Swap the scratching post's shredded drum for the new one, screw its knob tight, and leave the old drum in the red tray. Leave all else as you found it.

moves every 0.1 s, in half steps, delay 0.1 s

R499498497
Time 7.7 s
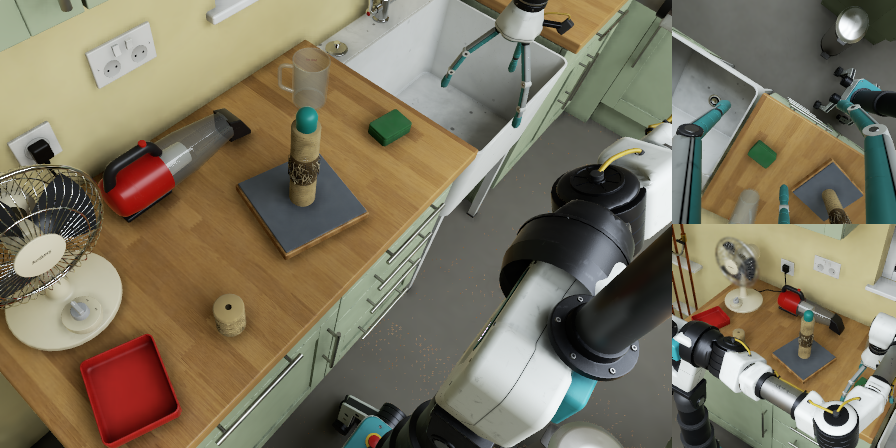C556 R596680461500600500439500421175t500404700i583548700m417548700e667613407

hold
hold
hold
R500496496
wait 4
R495496496
R478492490501502503500t500506500i495497500m505497500
R456486482503504504500t500512500i490494500m510494500
R424478469506508507500t500512500i490494500m510494500
R398472459507510510500t500511500i491495500m509495500
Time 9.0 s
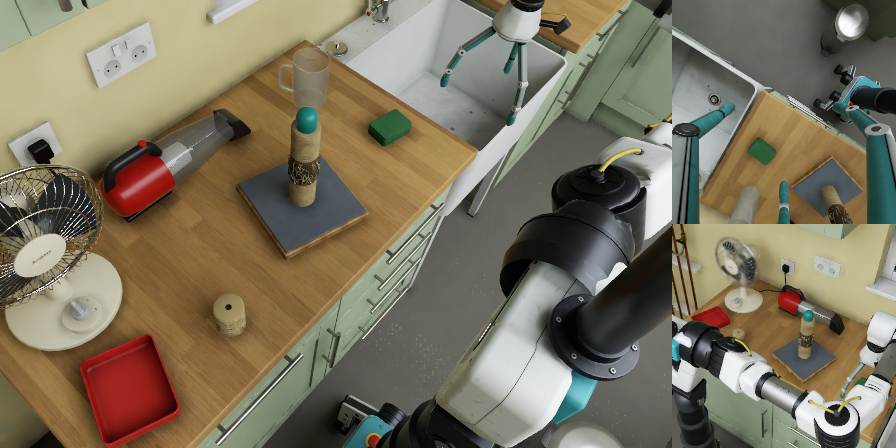C556 R593679460499600501438500422161t500413700i575543700m425543700e667613408

R381466453506512511500t500511500i490495500m510495500
R372464449505512513500t500511500i491495500m509495500
R370464448505512513500t500511500i491495500m509495500
R369464450507514514500t500511500i491494500m509494500
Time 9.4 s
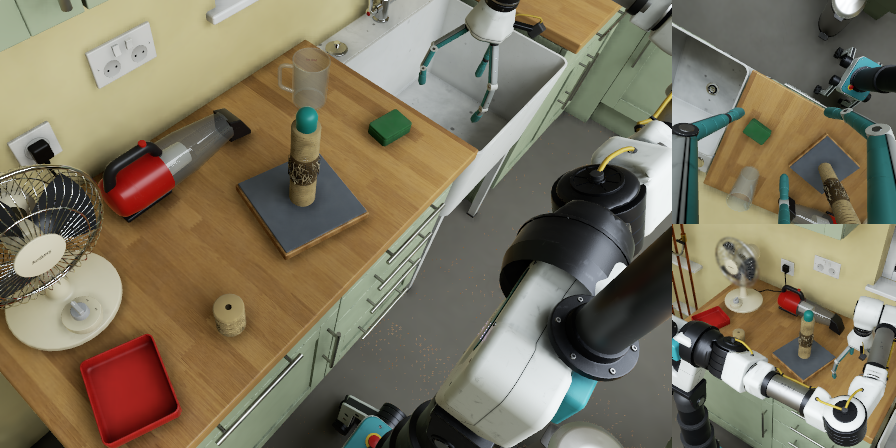C556 R575674453493600504433499426133t500428700i563537700m437537700e661617415

R370464448508514517500t500511500i491494500m509494500
R368464447508516517500t500511500i490494500m510494500
R369466445509518519500t500511500i490495500m510495500
R367472445509518519500t500511500i490495500m510495500
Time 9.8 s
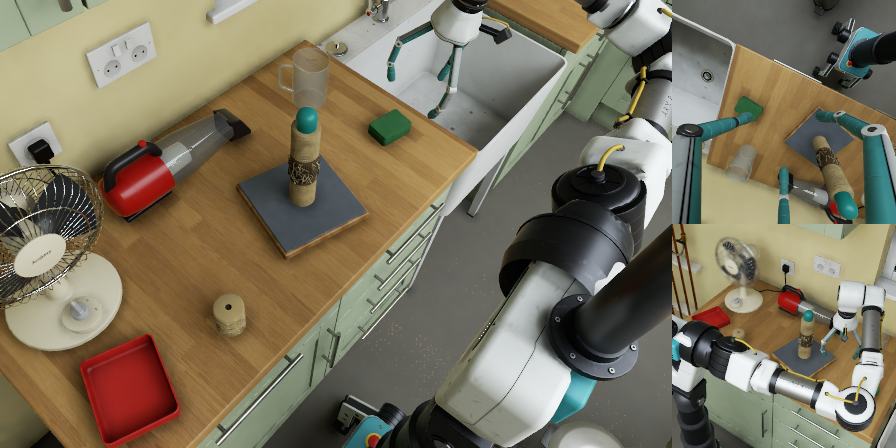C556 R554669446486599509428496431105t500442700i551529700m449529700e649625425

R367478445508516517500t500512500i490494500m510494500e396540553
R366484446507514514500t500512494i490494499m510494499e384534550
R366490446505510513500t500512483i490494490m510494490e374530543
R363496447506510511500t500508484i490494479m510494479e372532537
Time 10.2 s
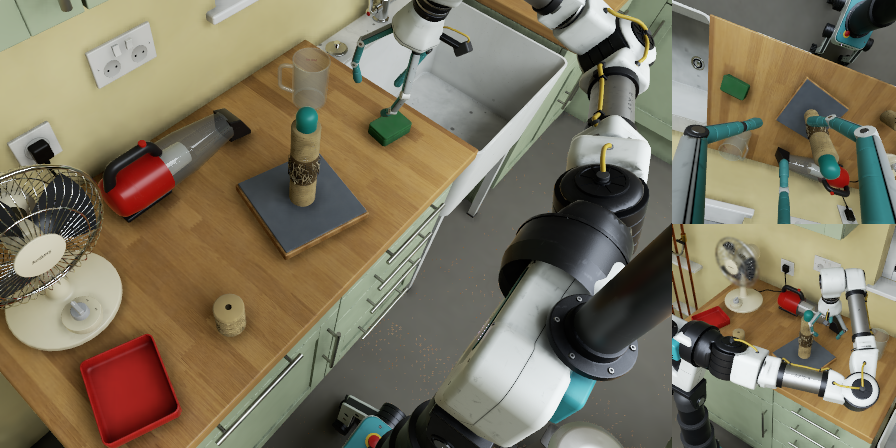C556 R533666439478597514422492437074t500459696i538522699m462522699e631633435

R370502448504508511500t500504487i495497487m504497487e375528528
R375506451504508511500t500503491i497498487m503498487
R391510456502506510500t500505497i495497500m505497500
R408512461503506508500t500501497i499500495m501500495
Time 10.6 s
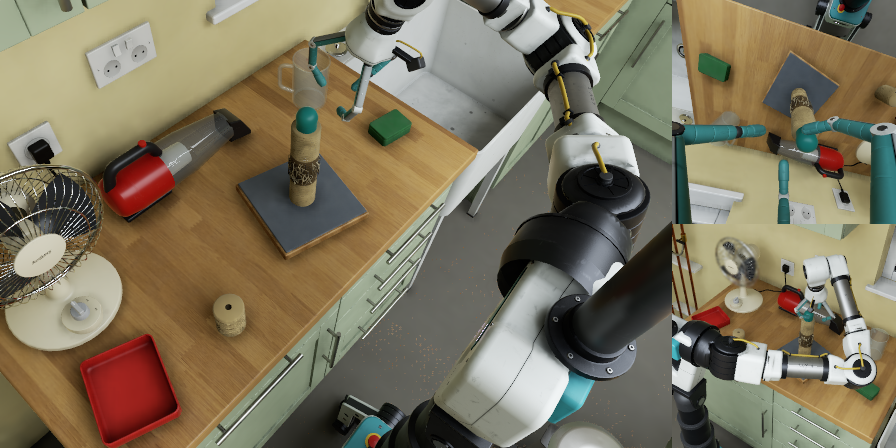C556 R512667432474595517420489441054t500467677i529517679m471516679e609637440

R430510470503506508500i501501497m499501497
R449508476
R470504484
Rm500500499
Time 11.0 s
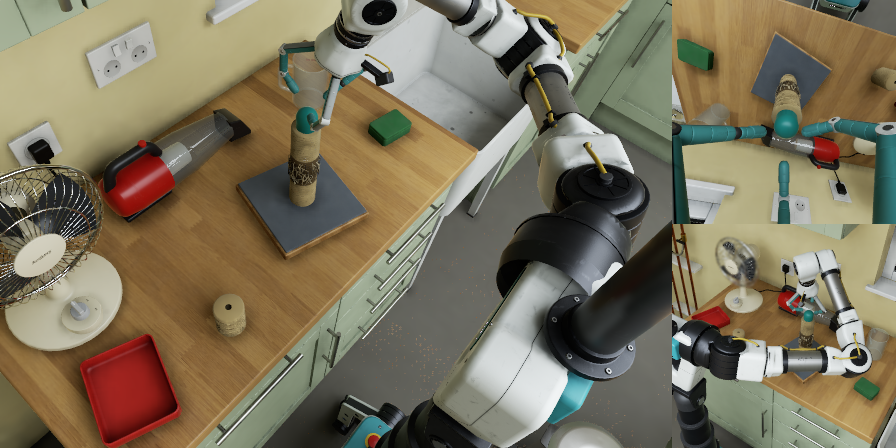C556 R501669428471594519419487443054t500467676i529517676m471517676e597640441

hold
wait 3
R500496496
R501494494
hold
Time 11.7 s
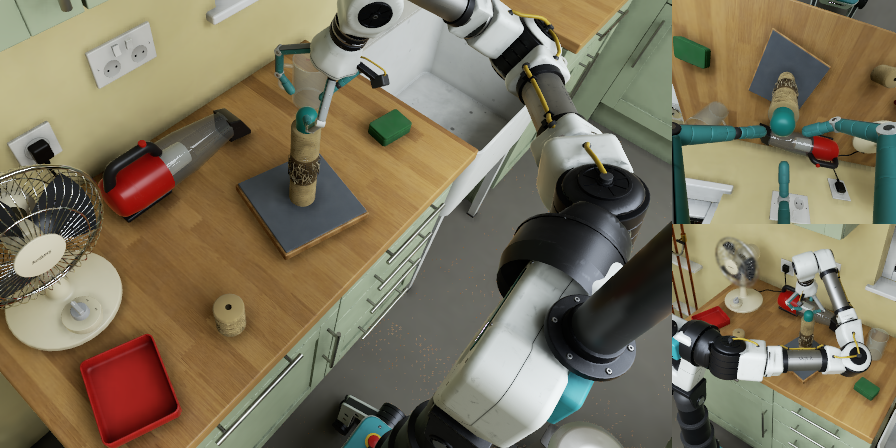C556 R500669427471594519419487443054t500467676i529517676m471517675e595640441

hold
hold
hold
R502512496494510495500
R503528499485520489500
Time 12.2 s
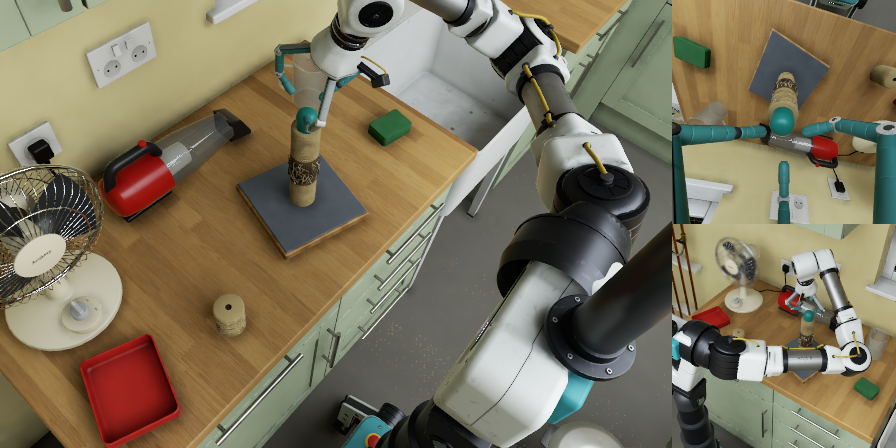C556 R500668427471594519419486443054t500467676i529517676m471517675e595640441

R503542499478528481500e485506500
R502548501475532477500e480494500
R500548500473530472500e473484501
R500544500475526468500e469480501
